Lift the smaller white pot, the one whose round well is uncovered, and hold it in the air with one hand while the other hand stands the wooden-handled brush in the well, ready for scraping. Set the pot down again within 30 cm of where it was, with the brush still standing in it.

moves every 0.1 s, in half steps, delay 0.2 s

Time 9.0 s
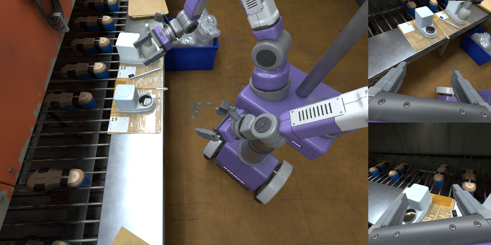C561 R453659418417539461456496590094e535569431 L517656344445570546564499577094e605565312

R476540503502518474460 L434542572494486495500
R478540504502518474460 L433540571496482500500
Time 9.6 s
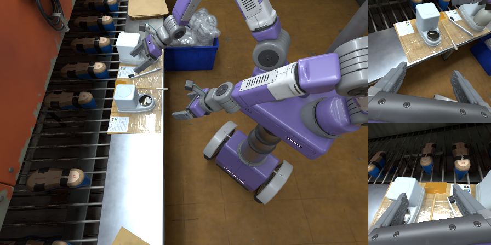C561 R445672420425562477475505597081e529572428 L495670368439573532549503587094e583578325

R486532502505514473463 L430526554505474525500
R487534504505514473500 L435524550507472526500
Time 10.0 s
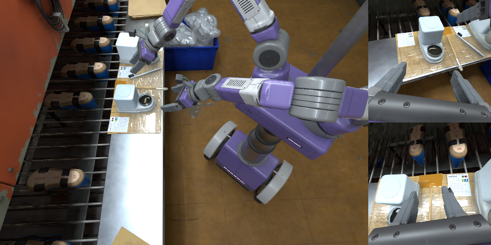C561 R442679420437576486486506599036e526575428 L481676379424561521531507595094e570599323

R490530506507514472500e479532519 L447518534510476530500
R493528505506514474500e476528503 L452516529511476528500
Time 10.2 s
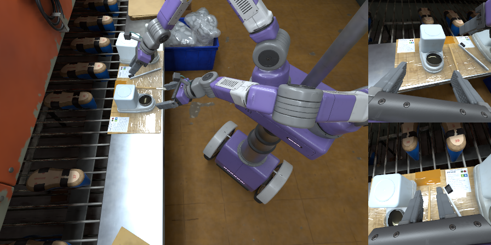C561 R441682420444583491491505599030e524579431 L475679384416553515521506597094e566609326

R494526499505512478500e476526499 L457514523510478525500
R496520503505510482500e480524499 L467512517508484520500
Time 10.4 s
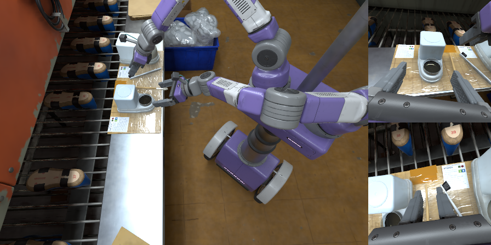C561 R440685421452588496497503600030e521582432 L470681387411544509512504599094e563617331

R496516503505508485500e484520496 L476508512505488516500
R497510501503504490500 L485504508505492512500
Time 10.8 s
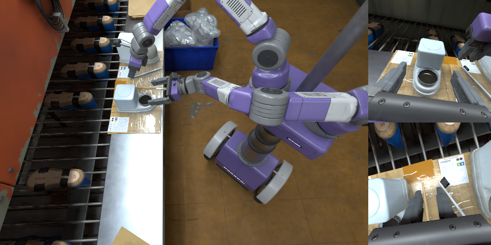C561 R439689421462593501503500600030e517586431 L464683390405532502502500600094e561627339

hold
hold
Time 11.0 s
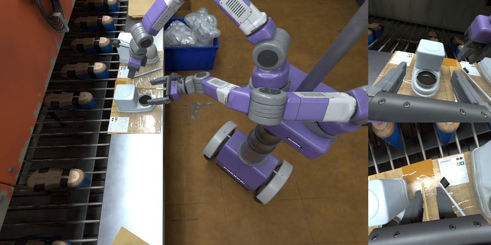C561 R439689421463593501503500600030e517586431 L464683391405532502502500600094e561627339

L491506500
L481512502
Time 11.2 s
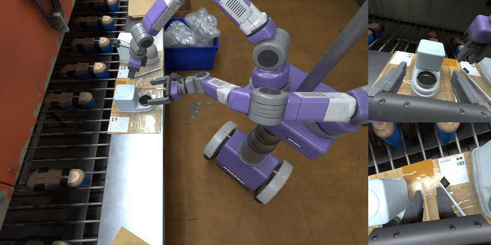C561 R439689421462593501503500600030e517586431 L464683390405532502502500600094e561627339

L479522503
L479526501
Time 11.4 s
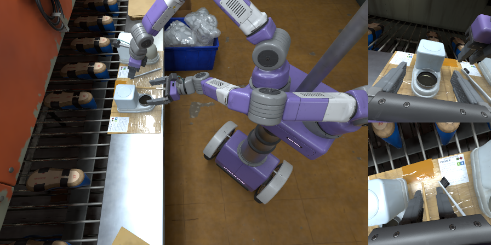C561 R439689421462593501503500600030e517586431 L462684391405532502502500600094e561629340

L478534500
L476536499
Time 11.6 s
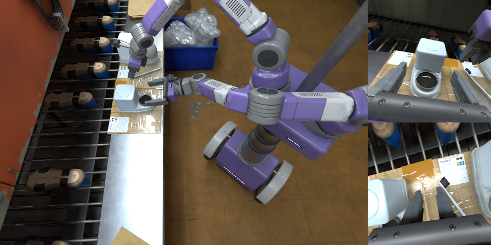C561 R439689421462593501503500600030e517586431 L460687391405532502502500600094e561632342

L478534500
L481528502
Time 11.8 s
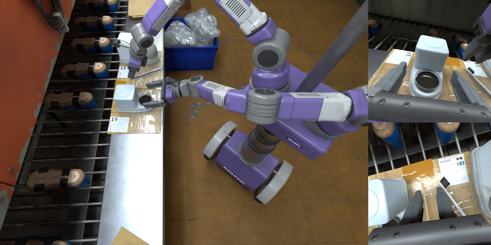C561 R439689421462593501503500600030e517586431 L457691390405532502502500600094e561636345

L486520502
L491514500
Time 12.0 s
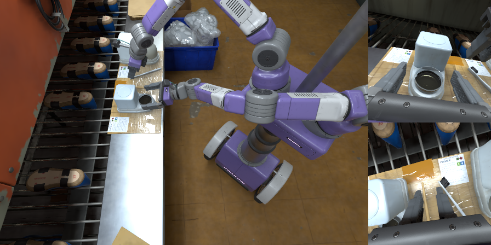C561 R439689421462593501503500600030e517586431 L455694391405532502502500600094e561640347

L496508500
hold
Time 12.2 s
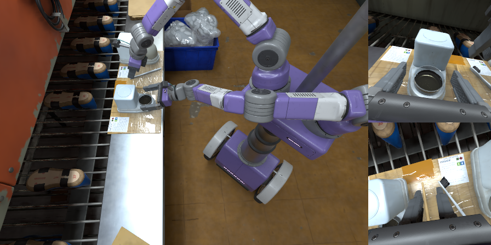C561 R439689421462593501503500600030e517586431 L454696391405532502502500600094e562642349

hold
L500500500500498500460
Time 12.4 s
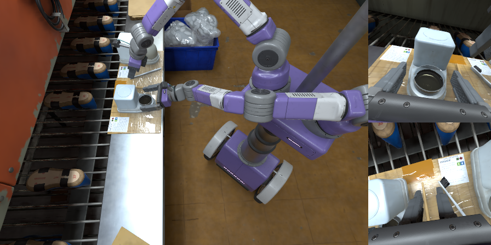C561 R439689421462593501503500600030e517586431 L454696391405532502502500600094e562642349

L501500498500498500460
L500500500498500499460
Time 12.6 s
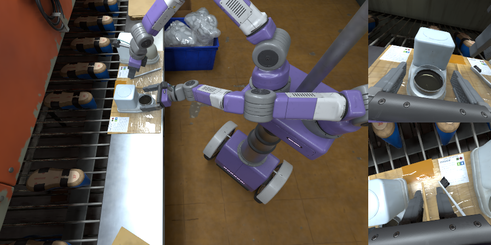C561 R439689421462593501503500600030e517586431 L454696391405532502502500600094e562642349

hold
L500498500500500500460
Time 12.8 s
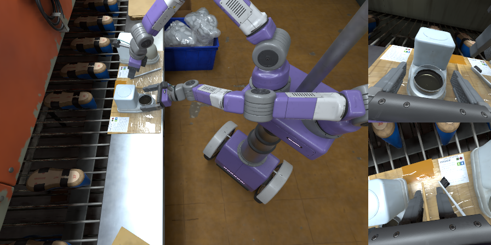C561 R439689421462593501503500600030e517586431 L454696391405532501502500600083e562642349

L500500500500500500460
L500500500499500502490
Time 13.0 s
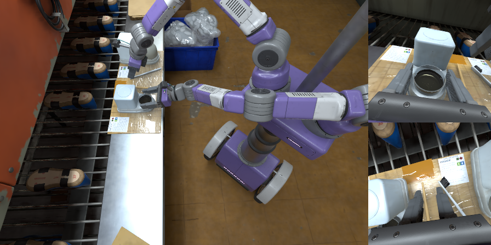C561 R439689421462593501503500600030e517586431 L454696391405532501502500600063e562642349

L500500500499500502490
L500500500500500500490
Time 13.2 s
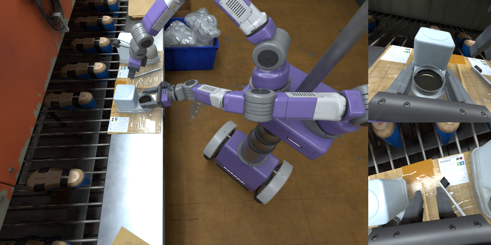C561 R439689421462593501503500600030e517586431 L454696391405532501502501600063e562642349

hold
hold
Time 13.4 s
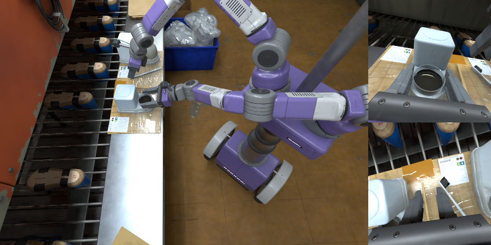C561 R439689421462593501503500600030e517586431 L454696391405532501502501600063e562642349

hold
hold
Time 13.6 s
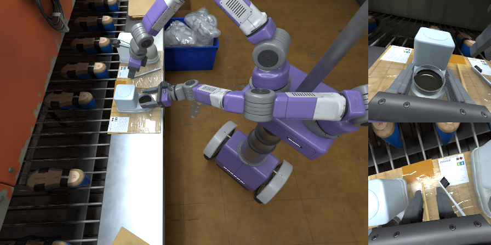C561 R439689421462593501503500600030e517586431 L454696391405532501502501600063e562642349

hold
L501486498
L500470496
L498454490
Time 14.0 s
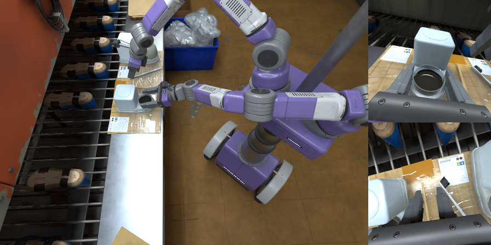C561 R439689421462593501503500600030e517586431 L454695391405532501502501600063e562641349

R501502498 L500446487501500503500
R501512480 L499438475
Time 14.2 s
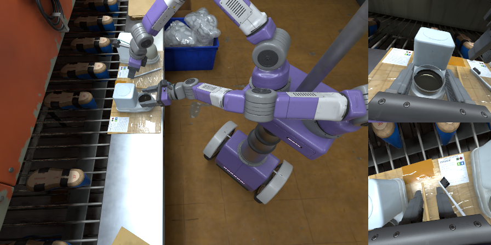C561 R439689421462593501503500600030e517586431 L454691390405532501502501600063e561638347

R498522463 L497438465
R498530468 L497440458
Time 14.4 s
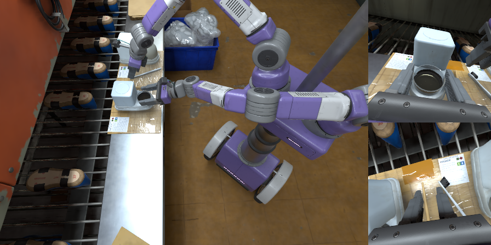C561 R439690420462593501503500600030e517587430 L454684387405531501502501600063e561633343

R500534487500502500500 L498444454
R501540498 L499452457501500503500e506458462
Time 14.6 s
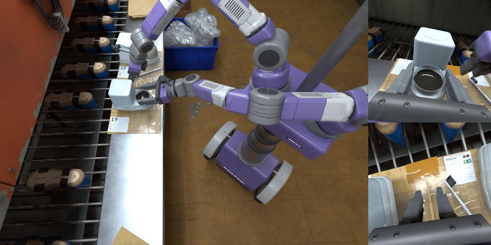C561 R439693416462593501503500600030e514588428 L454678383405532502502500600063e561628338

R500542500 L501462462
R500540500 L499472470
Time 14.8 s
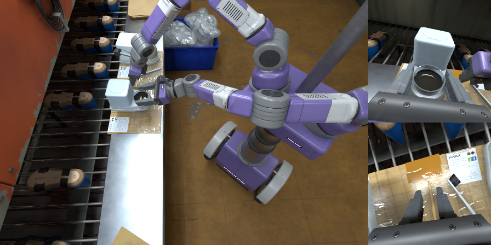C561 R439697416463593502504500600030e513590427 L454673378405531502502500600063e562623334

R500534500 L498482477
R500526500 L499490488
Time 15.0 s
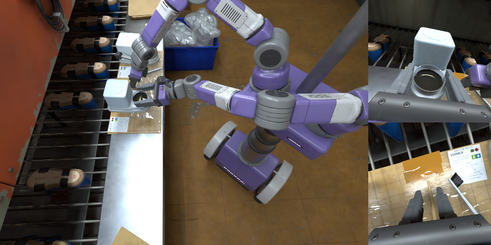C561 R439702416463593502504500600030e511593426 L454670375405531502502500600063e562620331

R500518500
hold
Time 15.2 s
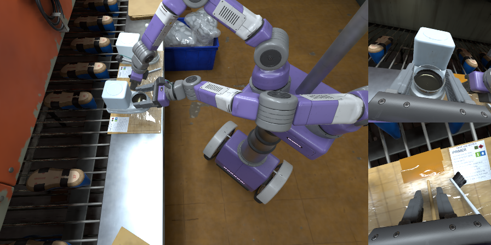C561 R439705415463593502504500600030e509594425 L454669373405531502502500600063e563619330

R500502500
hold
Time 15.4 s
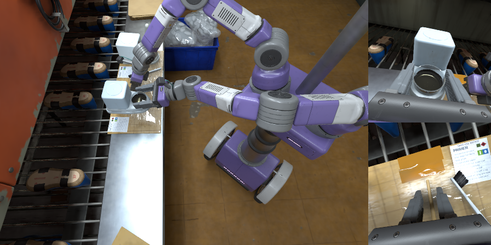C561 R439706415463593502504500600030e509595425 L454668373405531502502500600063e563619330

R500500500500500500470
hold
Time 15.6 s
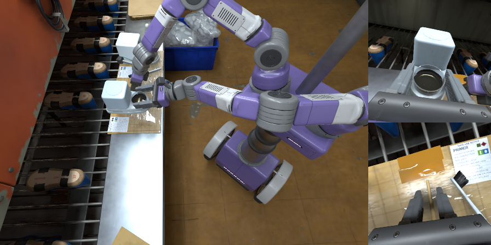C561 R439706416462593502504500600030e509595425 L454668373405531502502500600063e563619330

hold
hold
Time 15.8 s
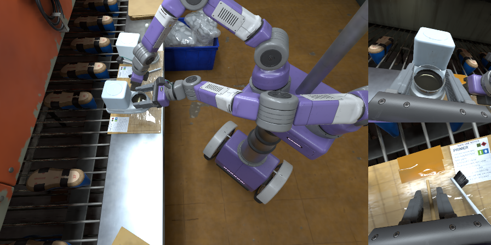C561 R439706415463593502504500600030e509595425 L454668373405531502502500600063e563619330

hold
hold
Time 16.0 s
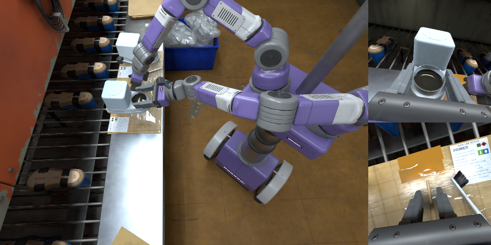C561 R439706416463593502504500600020e509595425 L454669373405531502502500600063e563619330

hold
hold
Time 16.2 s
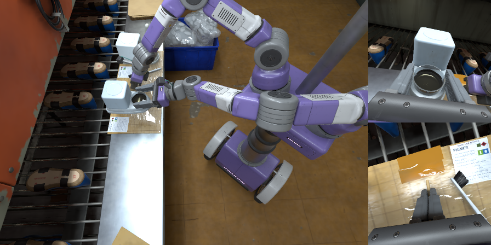C561 R439706416463593502504500600005e509595425 L454669373405531502502500600063e563619330

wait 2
R501468498498498504500
R499434497496498507500
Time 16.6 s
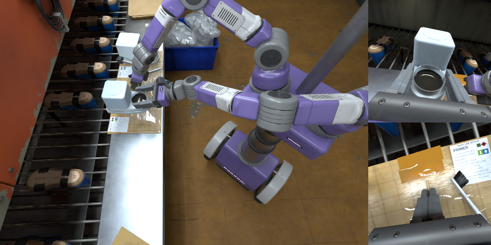C561 R439706416463593502504500600005e509595425 L454669373405531502502500600063e563619330

R501408494494498517500
R500398491490496524500
